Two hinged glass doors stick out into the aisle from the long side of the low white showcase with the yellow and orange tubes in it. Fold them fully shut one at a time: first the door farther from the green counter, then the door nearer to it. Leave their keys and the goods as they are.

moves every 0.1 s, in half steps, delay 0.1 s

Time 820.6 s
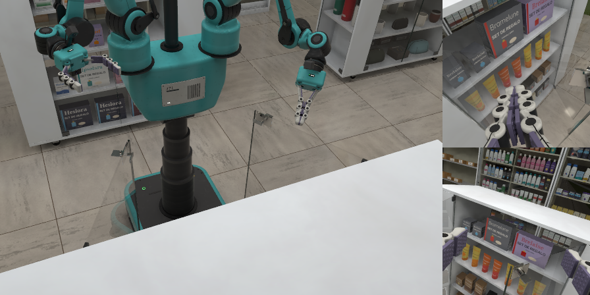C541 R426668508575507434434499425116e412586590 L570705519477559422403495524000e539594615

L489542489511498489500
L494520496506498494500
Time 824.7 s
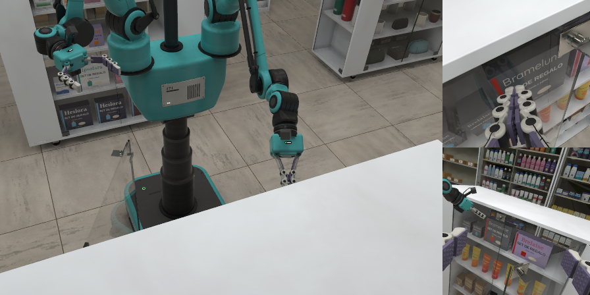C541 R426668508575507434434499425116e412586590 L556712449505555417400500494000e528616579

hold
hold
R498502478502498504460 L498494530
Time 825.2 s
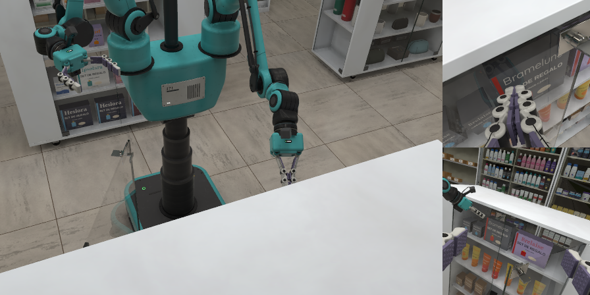C541 R426669506575508434434499425116e412586590 L556712451505556417400500494000e528616580

R491530390514494519460 L489470621500500500540
R490540376516494521460 L490456633500500502540
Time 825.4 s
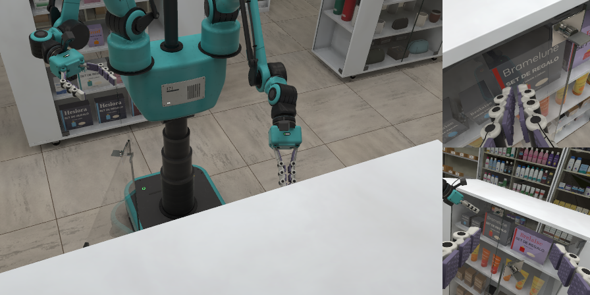C541 R425671499575513436435499424080e411587588 L555711459505555417400500494016e528612583

R492546370516494523460 L490446633500500502540
R494556372518494525460 L493442617500500500540
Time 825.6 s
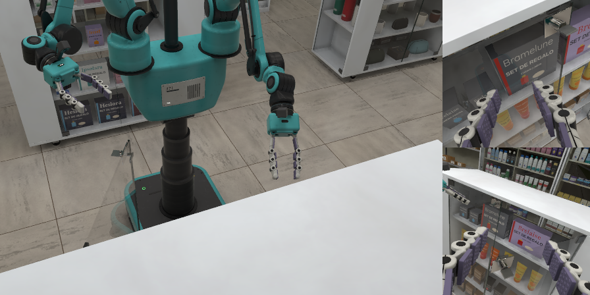C541 R424674489576520438437498422070e410588584 L554707470505555417400500494049e527606589

R498564376518494527460 L493446595500500500540
R503574383520494528464 L497462562500500500535
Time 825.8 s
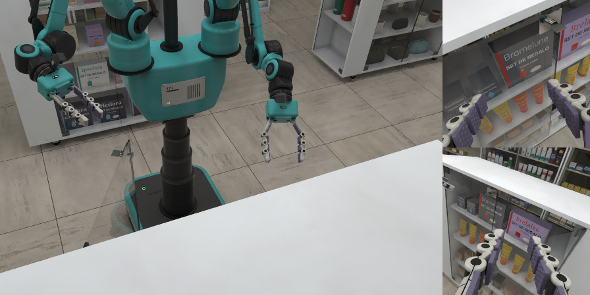C541 R424677481576526440438498421035e409590578 L554704477505555417400500494081e526600596

R507584389520494528500
R514596403522492530500
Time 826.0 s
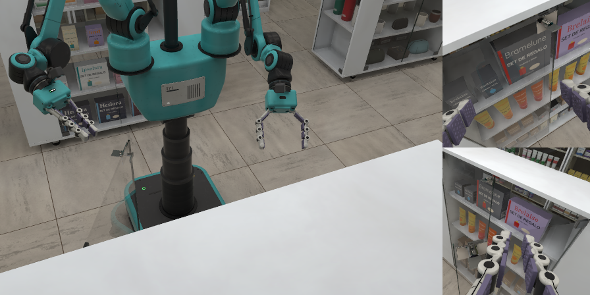C541 R424685469574537445441498419005e408593571 L553700484505555417400500494116e525596602

R521606416522492530500
R527606440520492528500
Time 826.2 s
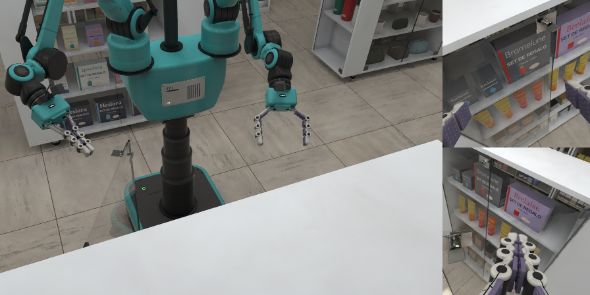C541 R424691462573544448442499418000e407597564 L553700485505555417400500494116e524596603

R531596461518494525500
R529576482514496521500
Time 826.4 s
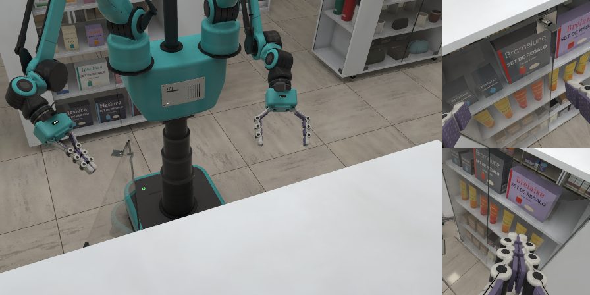C541 R427702455570554454445500416000e408601558 L554700484505556417400500494116e524595603

R524558494509498515500
R516534501505498510500
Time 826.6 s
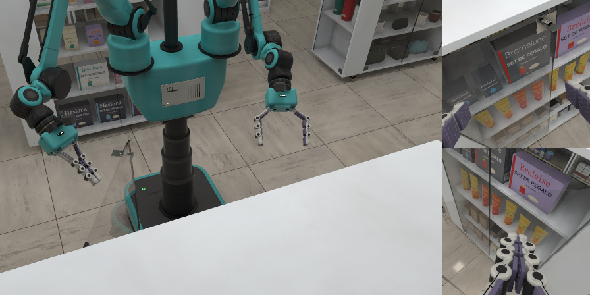C541 R429709453568560457446500416000e408605553 L553700484505556417400500494116e524595603

R508516503502500506500
hold
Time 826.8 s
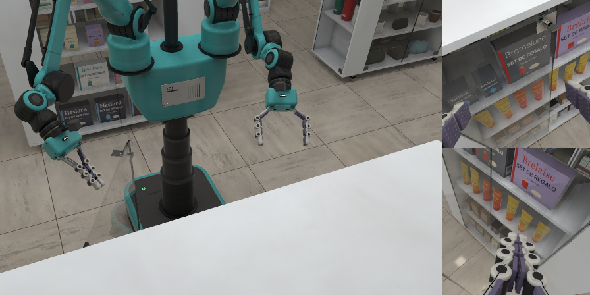C541 R430711453566562458446500416000e409606551 L554700485505556417400500494116e524595603

hold
hold
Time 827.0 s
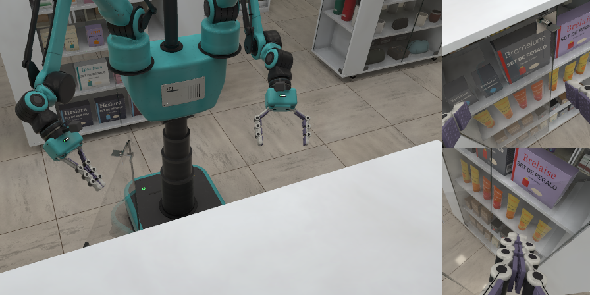C541 R430712453566563458446500416000e410606551 L553700485505556417400500494116e524595603

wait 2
R500494504
R500492504
hold
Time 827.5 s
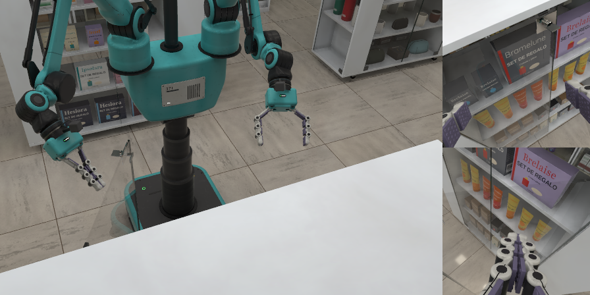C541 R430712453565563458446500416000e410606551 L553700485505556417400500494116e524595603

hold
hold
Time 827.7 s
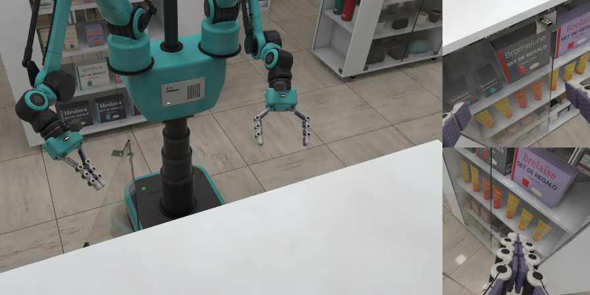C541 R430712453565563458446500416000e410606552 L553700485505556417400500494116e524595603

R516496505500502500500
R533496505500506498500
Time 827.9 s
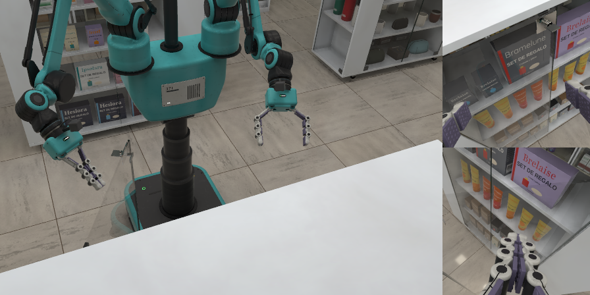C541 R430712453565563458446500416000e410606552 L553700485505556417400500494116e524595603

R548496504500508498500
R556494504498510498500
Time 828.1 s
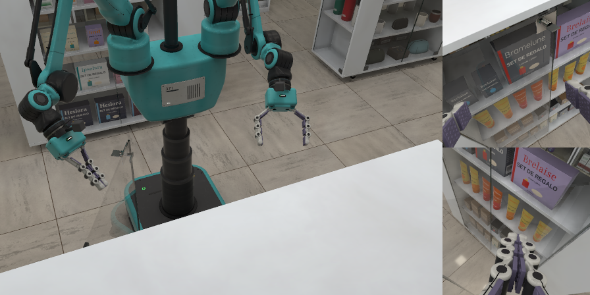C541 R433712453565563457445500417000e411605552 L553700484505556417400500494116e524595603

R566496501498512498500
R574496496498516498500
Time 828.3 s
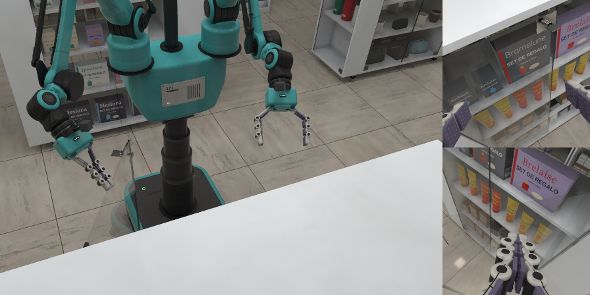C541 R437712453564562455443500418000e413605552 L554700485505556417400500494116e524595603

R591496489498518498500
R601496482498520498500
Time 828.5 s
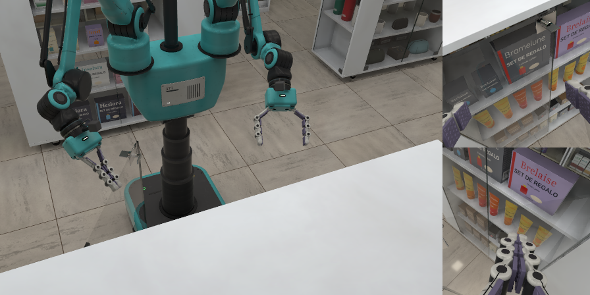C541 R443712452562562452439500421000e415604553 L553700485505556417400500494116e524595603

R610496473498522496500
R613496463498522496500
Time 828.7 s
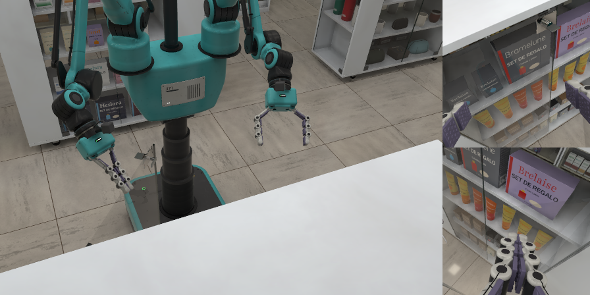C541 R451712450560561448434500425000e419603553 L554700485505556417400500494116e524595603

R615496453496524496500
R612496443496524496500
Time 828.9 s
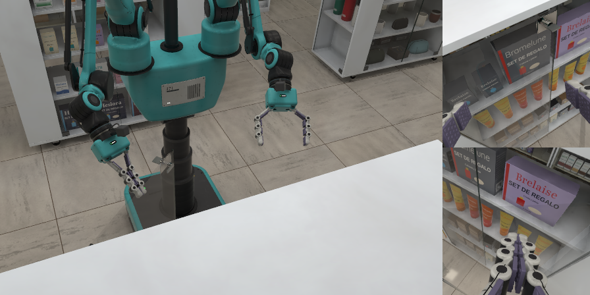C541 R460712447557561444430500429000e424603552 L554700485505556417400500494116e524595603

R605496438496524496500
R593496435496522496500
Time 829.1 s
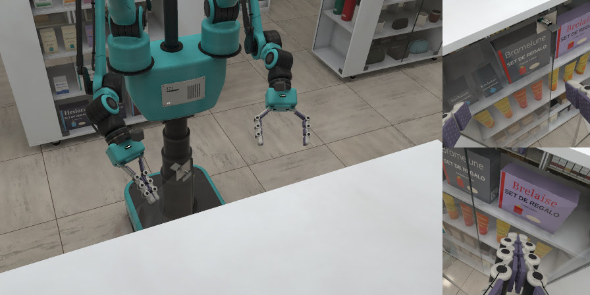C541 R469712442553560440425500434000e429604551 L554700485505556417400500494116e524595603

R581496435496520496500
R569496436496520496500
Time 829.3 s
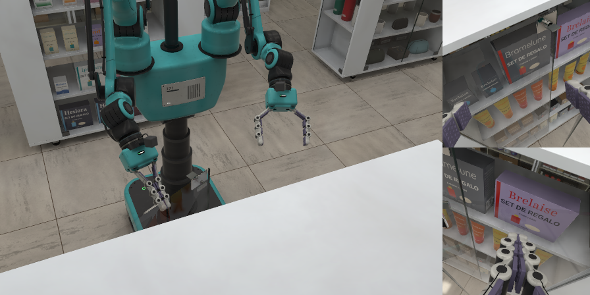C541 R476712436550559436421500439000e434606549 L554700485505556417400500494116e524595603

R557494439496518498500
R548496444496516498500
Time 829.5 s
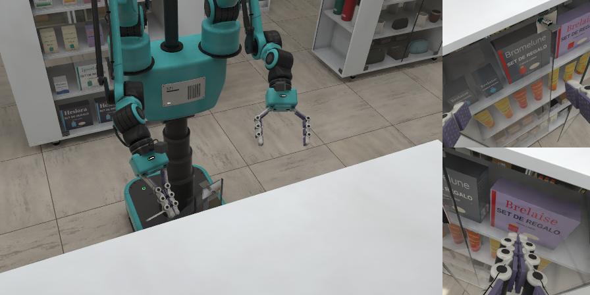C541 R481712432547558434419500442000e437608547 L554700485505556417400500494116e524595603

R538496451498514498500
R531496457498512498500
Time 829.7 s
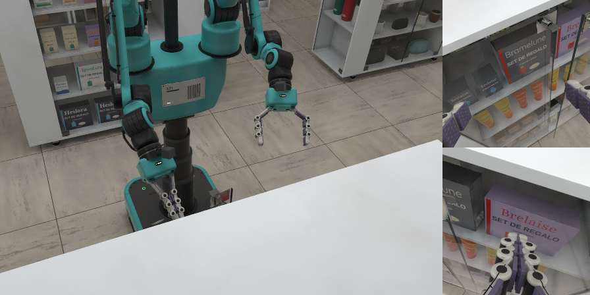C541 R486712426544557430415500447000e440610546 L554700485505556417400500494116e524595603

R523496464498510498500
R518496471
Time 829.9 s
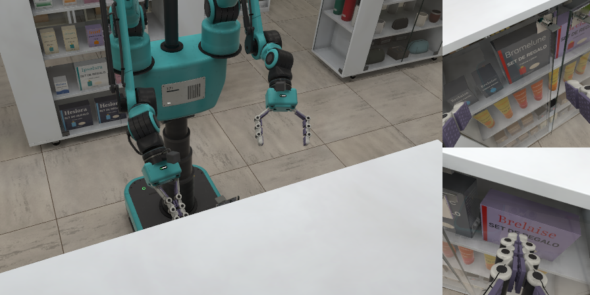C541 R488712423542557429414500449000e442612544 L554700485505556417400500494116e524595603

R512496477498504500500
R509496483
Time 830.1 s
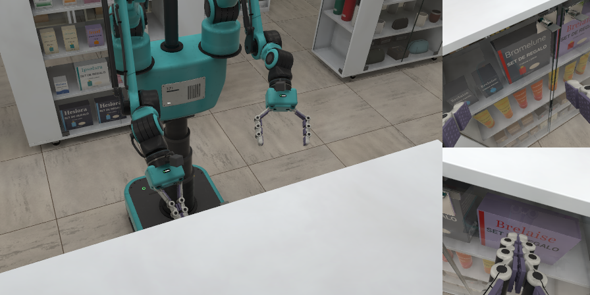C541 R489712421541556428413500451000e443614543 L554700485505556417400500494116e524595603

hold
hold
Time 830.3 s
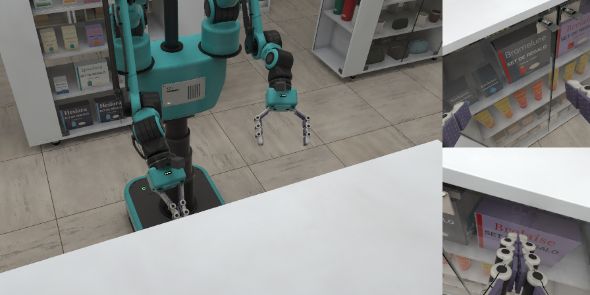C541 R490712419540556428413500452000e444615543 L554700485505556417400500494116e524595603

hold
hold
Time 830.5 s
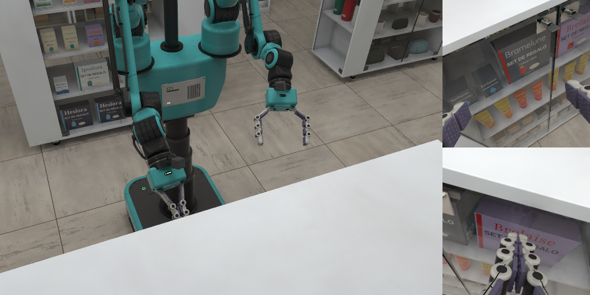C541 R490712419540556427412500452000e444615543 L554700485505555417400500494116e524595603

R488494523
R474490548500500500540
R452480584500500500540
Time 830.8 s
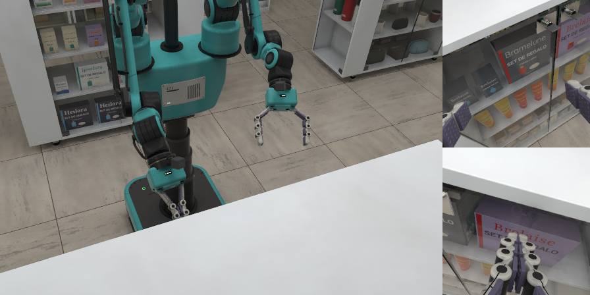C541 R490712419540556427412500452000e444615543 L554700485505556417400500494116e524595603

R440468607500500500540
R433454620500500500540
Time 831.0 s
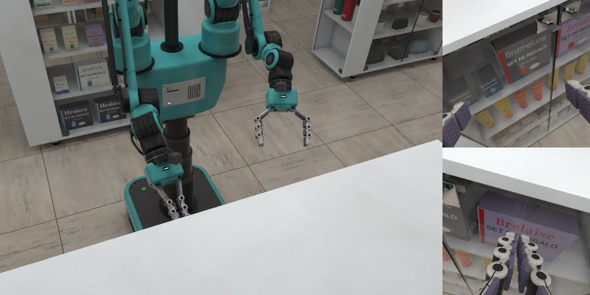C541 R488712422540556427412500452004e443611546 L554700484505556417400500494116e524595603

R435444617500500500540
R444442603500500500540
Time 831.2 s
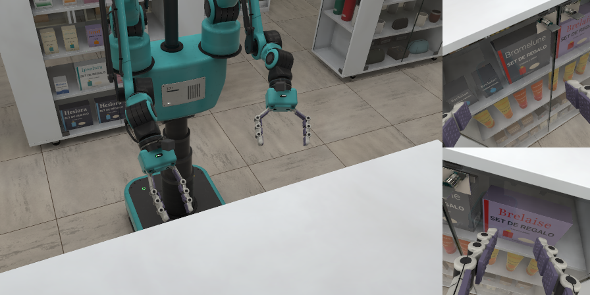C541 R482708433540556427412500452054e440605551 L554700485505555417400500494116e524595603

R454448582500500500540
R472464552500500500527
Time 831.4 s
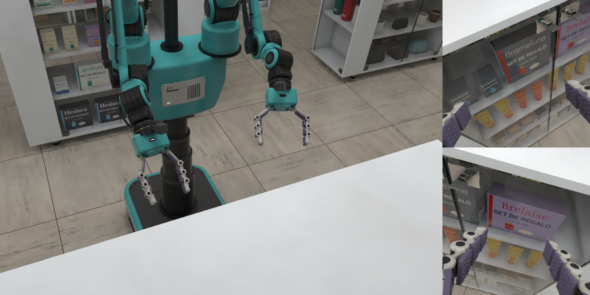C541 R478705440540556427412500452076e437599558 L554700485505555417400500494116e524595603

R486480527
hold
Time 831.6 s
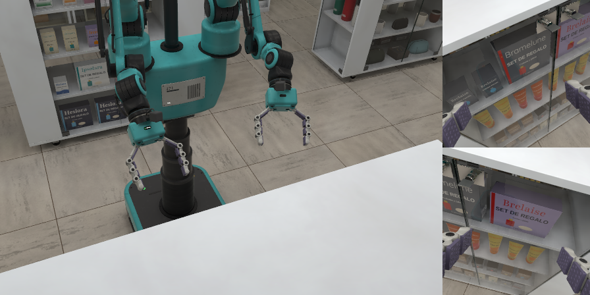C541 R474700448540556427412500452115e435596563 L554700485505555417400500494116e524595603

hold
R498496502
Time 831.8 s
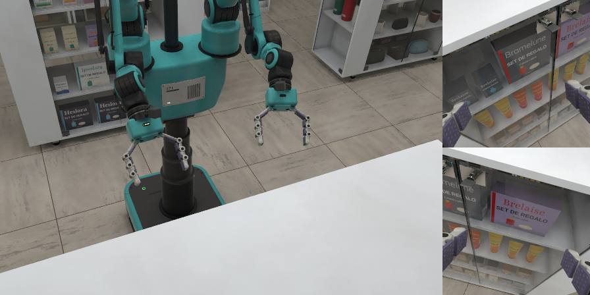C541 R474700449540556427412500452116e435595564 L554700485505555417400500494116e524595603

hold
hold
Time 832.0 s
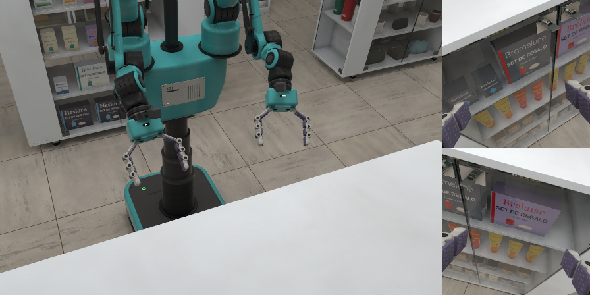C541 R474700449540556427412500452116e435595564 L554700484505556417400500494116e524595603

hold
hold
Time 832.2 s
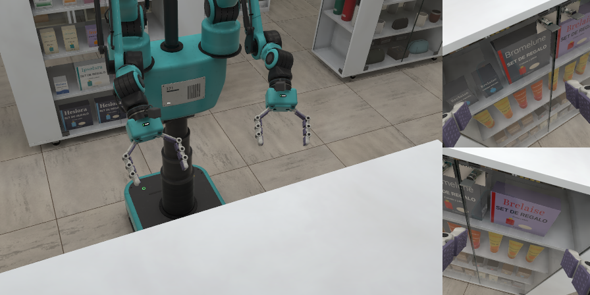C541 R474700449540556427412500452116e435595565 L554700485505556417400500494116e524595603

hold
hold
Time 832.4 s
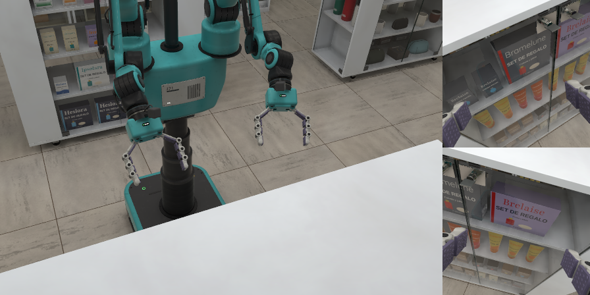C541 R473700449540556427412500452116e435595565 L554700485505556417400500494116e524595603

hold
hold
